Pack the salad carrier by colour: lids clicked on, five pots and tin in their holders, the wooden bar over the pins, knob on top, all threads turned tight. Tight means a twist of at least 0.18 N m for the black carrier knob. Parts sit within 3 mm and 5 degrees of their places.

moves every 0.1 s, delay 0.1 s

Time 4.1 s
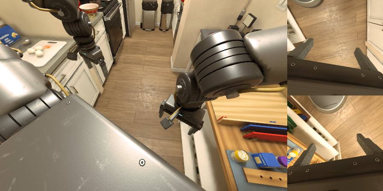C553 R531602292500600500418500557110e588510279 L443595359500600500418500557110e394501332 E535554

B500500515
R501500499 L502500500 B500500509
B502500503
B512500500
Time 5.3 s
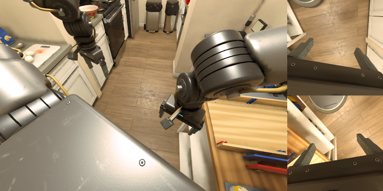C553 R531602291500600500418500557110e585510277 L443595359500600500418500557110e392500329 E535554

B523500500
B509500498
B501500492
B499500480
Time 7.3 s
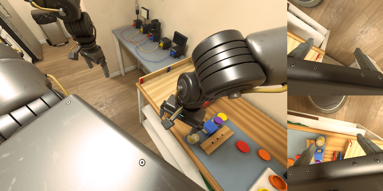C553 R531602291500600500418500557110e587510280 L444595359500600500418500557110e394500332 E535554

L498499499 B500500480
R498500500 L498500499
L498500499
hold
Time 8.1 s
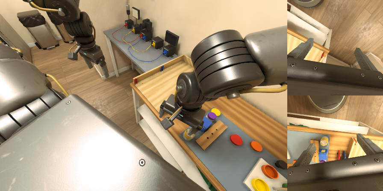C553 R531602292500600500418500557110e587510280 L444595359500600500418500557110e394500331 E535554

E474498
E445496
E412494
E382492
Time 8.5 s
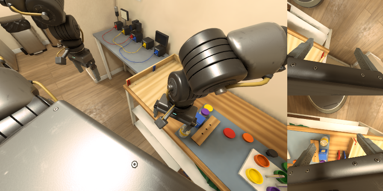C553 R526602294500600500413500550110e583510287 L434595353500600500414500550110e386501322 E530553

E358491
E341490
E333489
E333489
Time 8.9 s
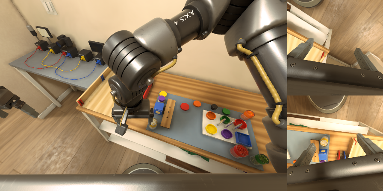C551 R486603297500600500400500491110e536511324 L376596291500600500400500491110e355501238 E495551

E345490
E363491
E389493
E421495
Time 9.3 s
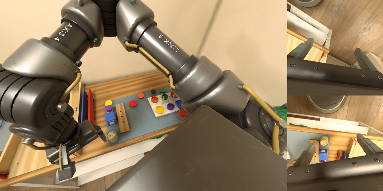C548 R450604275500600500426500433110e474512326 L365597204500600500426500433110e380502149 E458548

hold
hold
hold
hold
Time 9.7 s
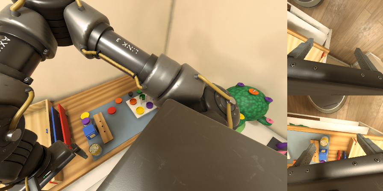C547 R442604263500600500441500419110e455512319 L373597177500600500441500419110e400502126 E446548

hold
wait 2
R498502504500503500500
R496504510500506500500
R492507519500511500500
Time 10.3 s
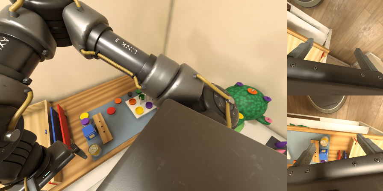C547 R442604264500600500440500420110e455512319 L374597176500600500441500419110e400502126 E446548

R489510526500515500500
R486512530500519500500
R485513533500520500460
R484513533500521500460
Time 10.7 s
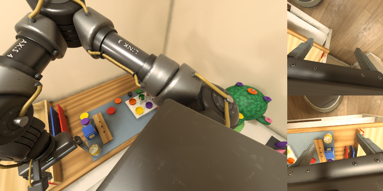C547 R437608274500600500424500435110e456516326 L374597176500600500441500419110e400502126 E446548

R484513534500521500460
R485513534500521500465
R485513534500520501500
R485513534500520501500
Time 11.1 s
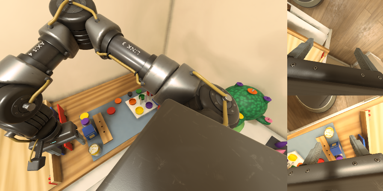C547 R432613285501600500410501456075e459521335 L374597176500600500441500419110e400502126 E446548

R485513533500520501500
R484513533500521500500
R484513533501521500500
R484513533501521500500
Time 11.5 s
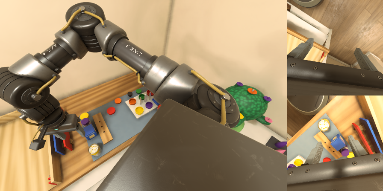C547 R425619300500600499401500486068e462527342 L374597176500600500441500419110e400502126 E446548

R485513533500520500500
R485513534500520501500
R485513533500520501500
R485513533501521500500
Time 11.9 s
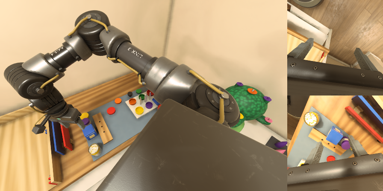C547 R419624313500600500401500514068e464532347 L374597176500600500441500419110e400502126 E446548

R484513533500521500500
R484513533500521500500
R485513534500520501500
R486513533501520501500
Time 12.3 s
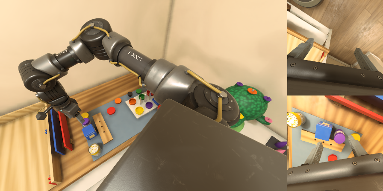C547 R412629326501600499409501542068e465538349 L374597176500600500441500419110e400502126 E446548

R485513534501521501500
R484513533500521500500
R484514533500520500500
R485520531500519500500
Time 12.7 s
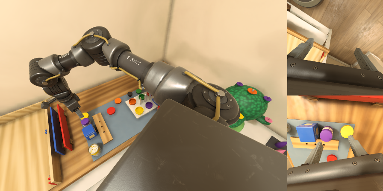C547 R406635340500600499424501565068e463543349 L374597176500600500441500419110e400502126 E446548

R486528528501517501500
R491535520501513501500
R495538512501507500500
R498531505500503500500
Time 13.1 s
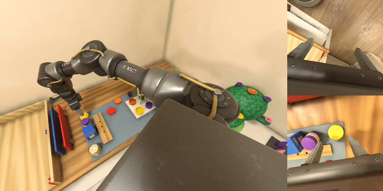C547 R402646349500600500440500580068e459553344 L374597176500600500441500419110e400502126 E446548

R499521501
R499509500
hold
hold
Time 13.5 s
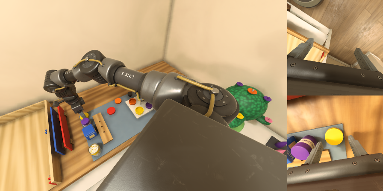C547 R401654350500600500441500581068e457560341 L374597176500600500441500419110e400502126 E446548

hold
R500506499
R501513497
R501518497
R500516498
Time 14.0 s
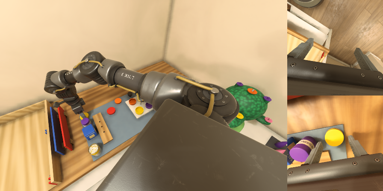C547 R401655350500600500441500581068e457561341 L374597176500600500441500419110e400502126 E446548

R500513499
R500508500
hold
R500501500
